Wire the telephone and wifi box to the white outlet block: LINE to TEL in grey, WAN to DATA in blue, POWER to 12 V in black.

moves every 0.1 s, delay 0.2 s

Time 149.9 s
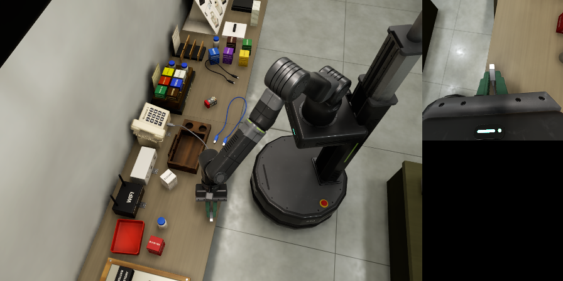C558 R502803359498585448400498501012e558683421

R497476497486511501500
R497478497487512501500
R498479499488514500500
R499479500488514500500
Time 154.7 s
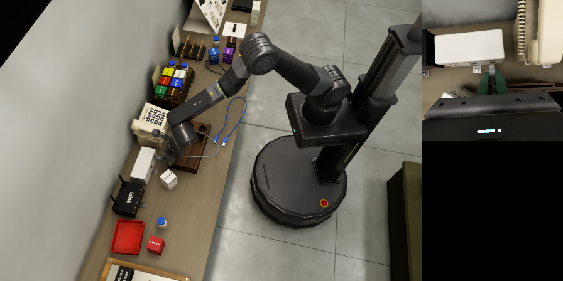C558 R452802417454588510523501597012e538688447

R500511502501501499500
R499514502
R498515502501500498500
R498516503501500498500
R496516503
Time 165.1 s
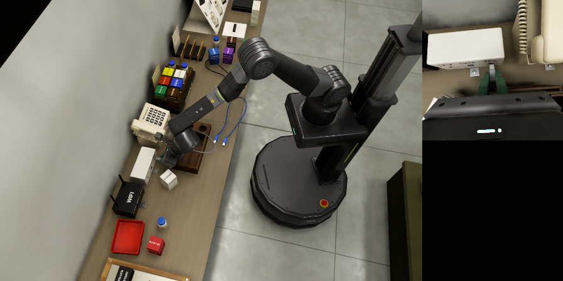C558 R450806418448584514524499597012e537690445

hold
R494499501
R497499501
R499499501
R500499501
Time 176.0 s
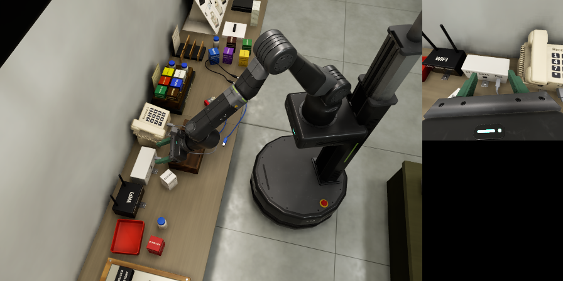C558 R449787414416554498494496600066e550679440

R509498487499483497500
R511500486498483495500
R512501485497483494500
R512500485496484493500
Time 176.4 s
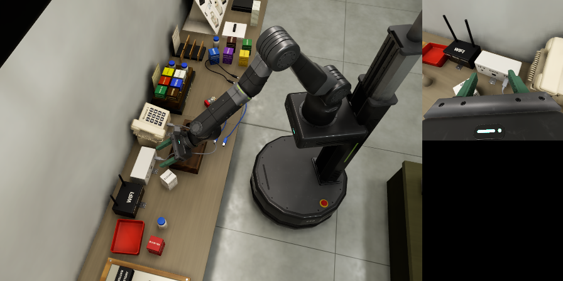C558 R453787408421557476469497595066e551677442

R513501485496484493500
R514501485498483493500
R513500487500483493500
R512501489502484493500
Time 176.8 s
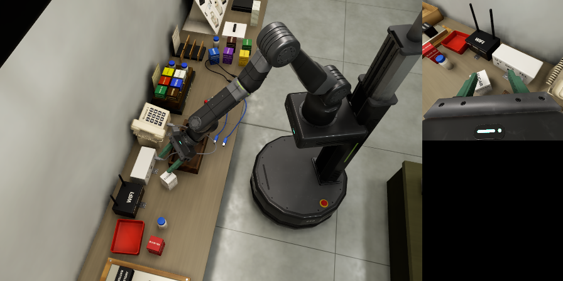C558 R458787401436563455447506584066e551676445

R510502492506486494500
R507502495509488495500
R506501498510491495500
R504500499510494496500
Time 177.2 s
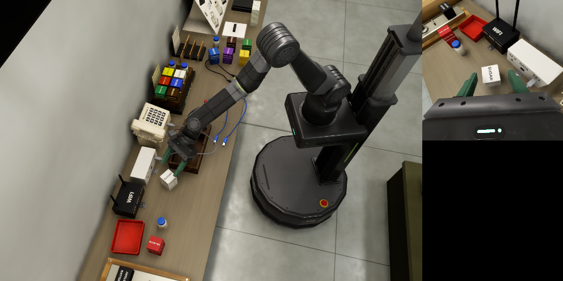C558 R462788398454572449430506571066e551676443

R503500500508497497500
R502500501506499498500
hold
R501499501501500500500
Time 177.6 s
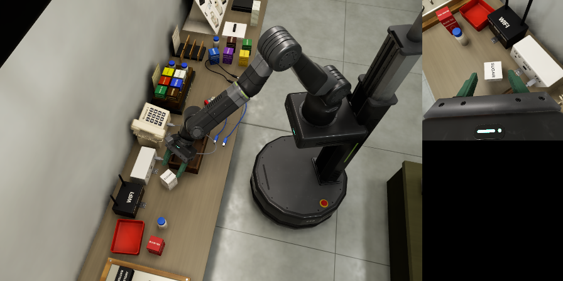C558 R463789397460580456426501568066e552677441

hold
hold
R498505498500501500500
R496512495500502500500
R495517493
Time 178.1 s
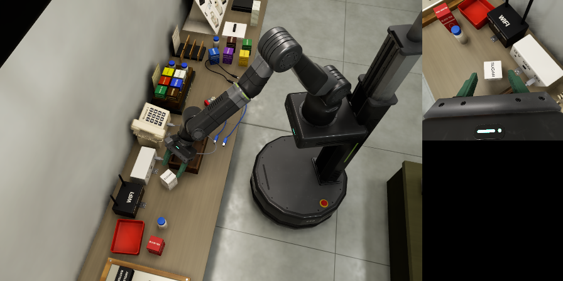C558 R463789397461581457426500568066e552677440

R495518494
R495516495
R495515495
R496514496
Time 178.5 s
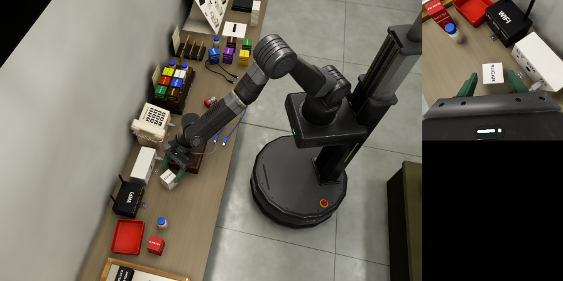C558 R461797394460581457427501569066e547683436

R497511497
R499505498
R501501500500501500500
hold
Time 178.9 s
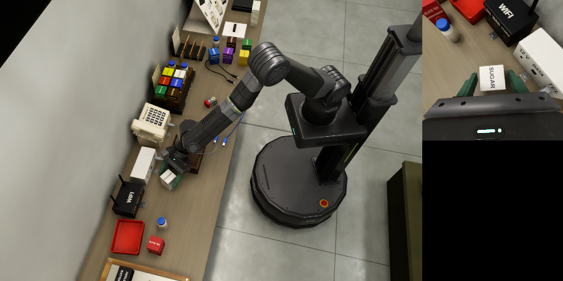C558 R459802392460581457427500569066e545687434

R501499501500500500497
R501499501500500500496
hold
R501499501500500501497
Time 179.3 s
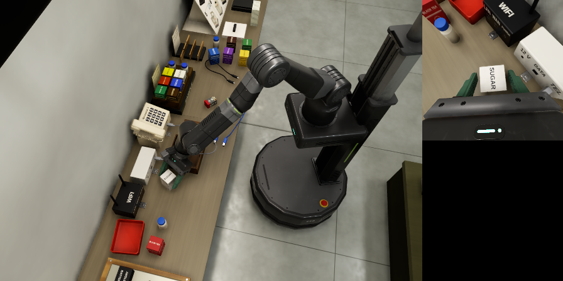C558 R459803392460581458428500569064e545687434

hold
R500499501499500500497
R500498501
R501499501500500500497
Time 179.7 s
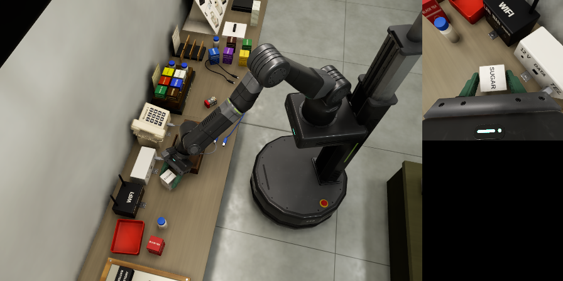C558 R459803392459581458428500569056e545687434

hold
R501499500500500500497
hold
R501499501500500500497
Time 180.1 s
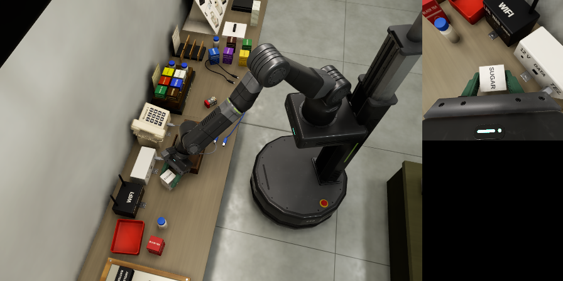C558 R459803392459581457428500569050e545687434

R501499501
R500499501500500500497
hold
R501499501500500500497
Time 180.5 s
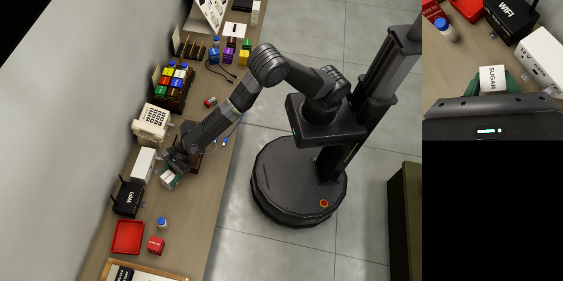C558 R459803392460581457428500569045e545687434

hold
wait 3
R503492500500499500500
R506486499500498500500
R513487498500495500500
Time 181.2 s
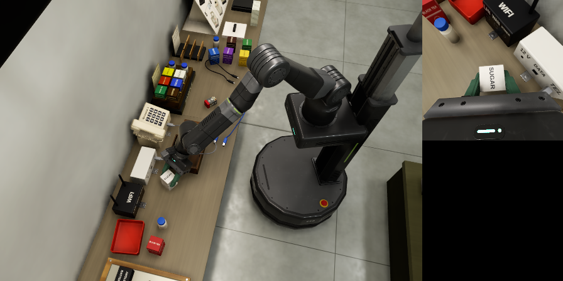C558 R459803392460581458428500569044e545686435

R519494496500492500500
R520500495499492500500
R517505496499493500500
R510508499500496500500
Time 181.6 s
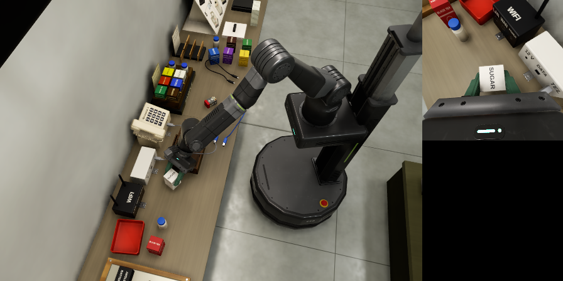C558 R465799391463581454422500563044e548682436

R505509501
R502506501
hold
hold
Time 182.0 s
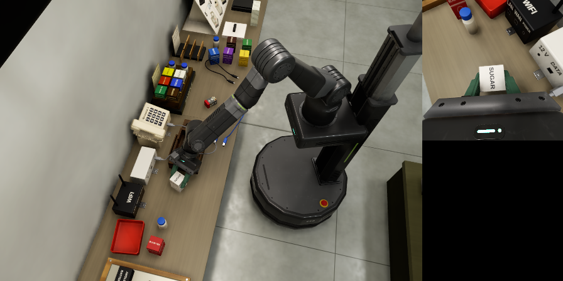C558 R469802390466581452419500559044e547684435

R501499501500500500514
hold
hold
hold
hold
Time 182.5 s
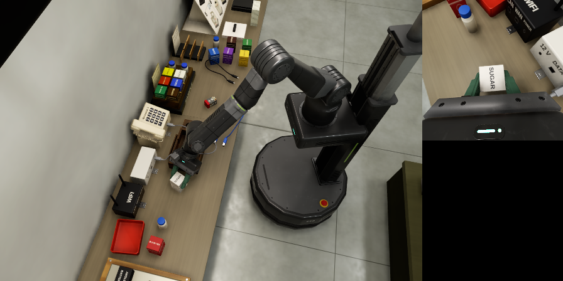C558 R469803390466581452419500559058e547684435

hold
R502489503
R504477506500499501500
R507464511
R510458515499499500460
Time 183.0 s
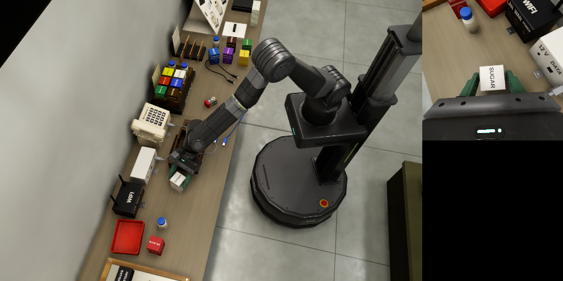C558 R469798391466581452419500558058e550681437

R517462525500496499500
R523472535502494499500
R526485543503494498500
R529496546503493498500
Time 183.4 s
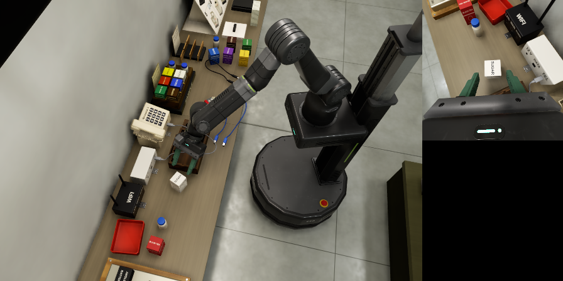C558 R476783401468581451416500554058e560669446

R530501547503493498500
R529501548503493498500
R529501548503493498500
R530501548502493498500
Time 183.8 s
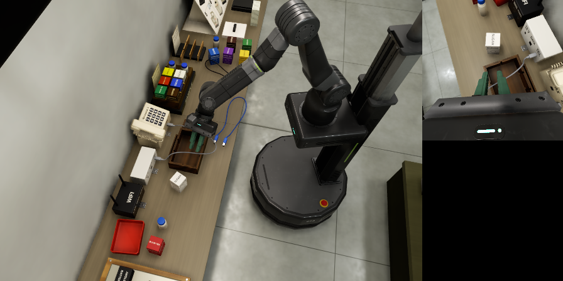C558 R488782422476584452411500545018e565663457

R530501547502493499500
R529502547502493500500
R528509545503494499500
R526518540503495499500
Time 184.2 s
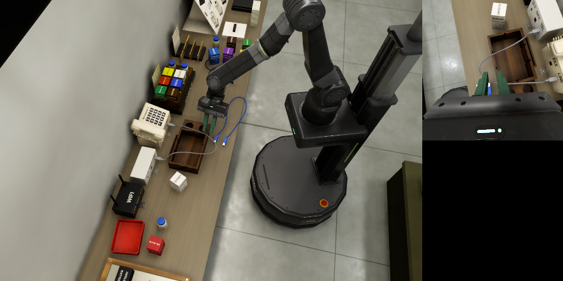C558 R501783442481586452407500536018e570659467

R518531524502496499500
R509539508501497499500
R502534499
R500523496
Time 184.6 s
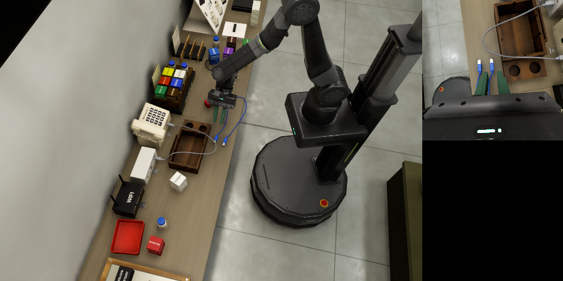C558 R509795453486587453405500530018e563662471

R500511496
hold
hold
hold
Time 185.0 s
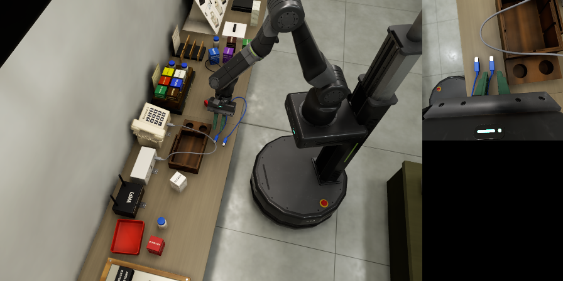C558 R509801452486587453404501530018e558666471

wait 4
R501501497501500503500
R501503494502501505500
R502504491503502508500
R502505490503502511500
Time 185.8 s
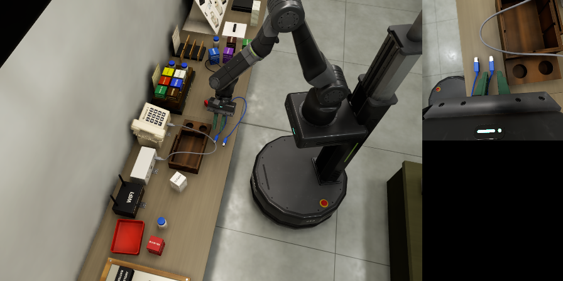C558 R508802451483587454405498530018e558666470

R502505489504502512500
R501506490504502511500
R502506492503502508500
R501506495501501505500
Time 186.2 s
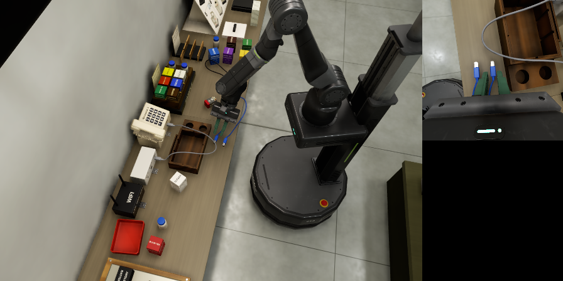C558 R509804447469586460407481532018e559665466

R501506498
R500506500500500501500
hold
hold
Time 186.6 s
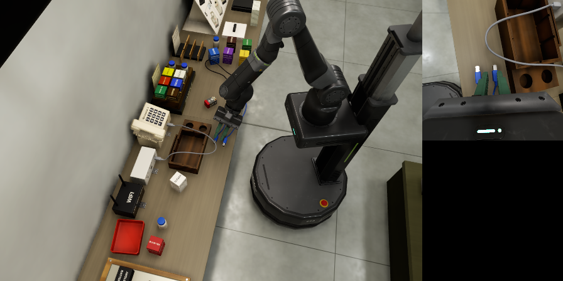C558 R509807445463584462409475533018e557667466

R499502500
R497502501
R495503501
R495504502
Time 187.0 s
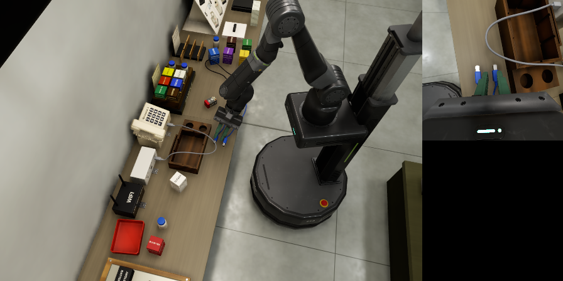C558 R509807445462584462409474533018e557667466

R496505501
R497505501
R498505501
R499504501
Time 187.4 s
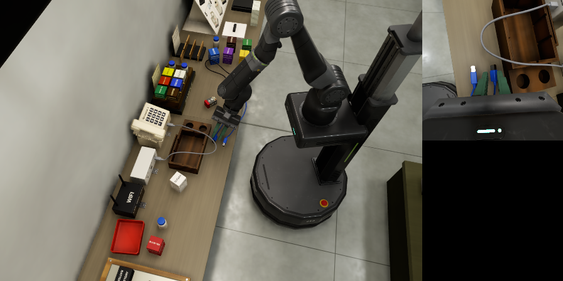C558 R506807446461584462409473533019e556668466

hold
R500499500
hold
hold
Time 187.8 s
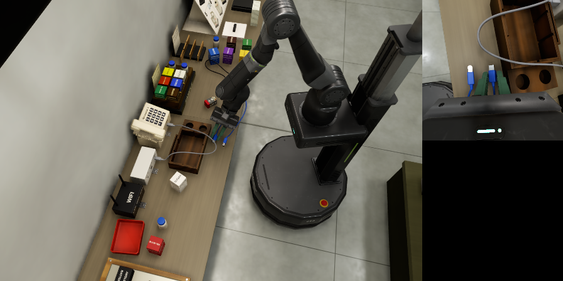C558 R505809446462584462409474533018e554669466

R501500500500500500497
R501500500500500500508
hold
hold
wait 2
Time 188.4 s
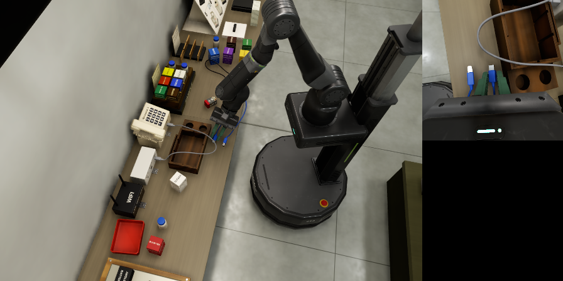C558 R505809446462584462409474533017e554669466

R501499501500500499500
R500498501498500494500
R499498501495500488500
R500499501495500485500
R501501501495500485500
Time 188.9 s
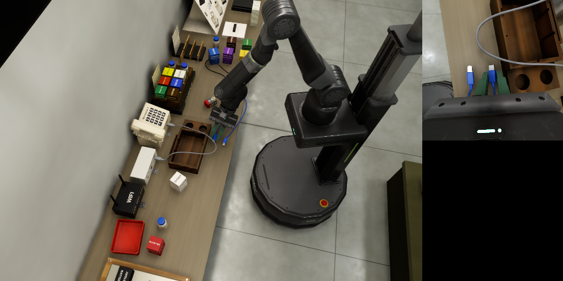C558 R505809446470586458407484534017e554669466

R501502500496500487500
R501502500496500490500
R502502500
R502503500501500501500
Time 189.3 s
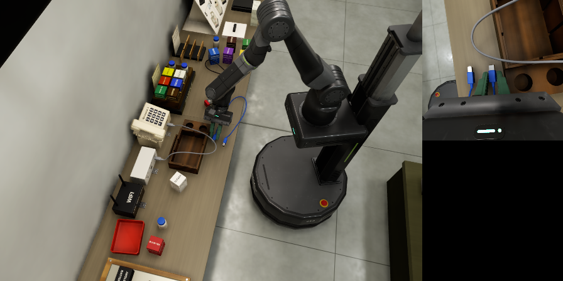C558 R505809446486587454406503534017e551671467

R501503500502500504508
R501503499501500504500
R501503499501500503500
hold
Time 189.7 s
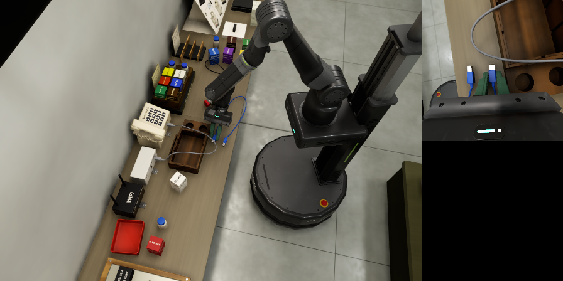C558 R505810446485587454406501534016e550672467

R502503499500500500508
hold
hold
hold
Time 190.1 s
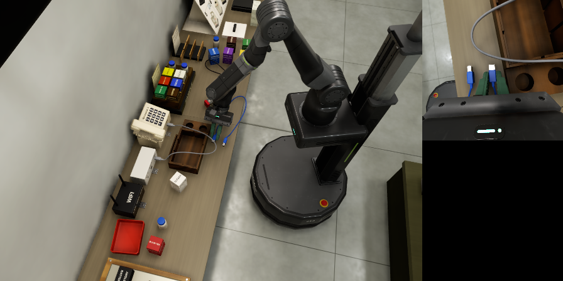C558 R505810446483587454406500534015e550672467

R501501499500500499490
R501500499
R502500499500500500500
hold
hold
